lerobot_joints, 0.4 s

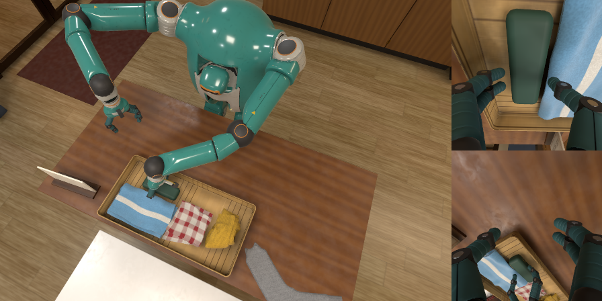R joints 87 79 -76 116 97 -82 -95, 411 -271 964, -1 0 -100, -87 49 1, 79, tips 0 -49 146, 12 48 147, -12 48 146. L joints 85 12 -64 47 -101 77 49, 559 -65 849, 1 -19 -98, 100 1 1, 63, tips 0 40 145, 12 -40 147, -12 -40 146. Torso joints 478. Base. Camera 766 326 1878, -40 -18 -90, -41 91 0
{"right_j1.pos": 87.3, "right_j2.pos": 79.3, "right_j3.pos": -75.8, "right_j4.pos": 115.7, "right_j5.pos": 96.7, "right_j6.pos": -82.1, "right_j7.pos": -95.1, "right_grip.pos": 63, "right_thumb_x.pos": 0.0, "right_thumb_y.pos": -48.7, "right_thumb_z.pos": 145.5, "right_index_x.pos": 11.5, "right_index_y.pos": 47.8, "right_index_z.pos": 146.6, "right_middle_x.pos": -11.5, "right_middle_y.pos": 47.5, "right_middle_z.pos": 146.4, "left_j1.pos": 85.3, "left_j2.pos": 11.9, "left_j3.pos": -64.1, "left_j4.pos": 46.6, "left_j5.pos": -101.0, "left_j6.pos": 77.4, "left_j7.pos": 49.0, "left_grip.pos": 50, "left_thumb_x.pos": 0.0, "left_thumb_y.pos": 40.5, "left_thumb_z.pos": 144.9, "left_index_x.pos": 11.5, "left_index_y.pos": -39.7, "left_index_z.pos": 146.5, "left_middle_x.pos": -11.5, "left_middle_y.pos": -39.7, "left_middle_z.pos": 146.3, "t1.pos": 477.9, "forward.pos": 0.0, "left.pos": 0.0, "turn_left.pos": 0.0}

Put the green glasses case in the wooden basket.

{"right_j1.pos": 87.4, "right_j2.pos": 79.3, "right_j3.pos": -75.8, "right_j4.pos": 115.7, "right_j5.pos": 96.7, "right_j6.pos": -82.1, "right_j7.pos": -95.1, "right_grip.pos": 63, "right_thumb_x.pos": 0.0, "right_thumb_y.pos": -49.0, "right_thumb_z.pos": 145.5, "right_index_x.pos": 11.5, "right_index_y.pos": 48.1, "right_index_z.pos": 146.6, "right_middle_x.pos": -11.5, "right_middle_y.pos": 47.9, "right_middle_z.pos": 146.4, "left_j1.pos": 85.5, "left_j2.pos": 22.5, "left_j3.pos": -63.0, "left_j4.pos": 63.7, "left_j5.pos": -99.1, "left_j6.pos": 83.5, "left_j7.pos": 52.9, "left_grip.pos": 53, "left_thumb_x.pos": 0.0, "left_thumb_y.pos": 42.6, "left_thumb_z.pos": 145.0, "left_index_x.pos": 11.5, "left_index_y.pos": -41.3, "left_index_z.pos": 146.5, "left_middle_x.pos": -11.5, "left_middle_y.pos": -41.8, "left_middle_z.pos": 146.3, "t1.pos": 477.8, "forward.pos": 0.0, "left.pos": 0.0, "turn_left.pos": 0.0}
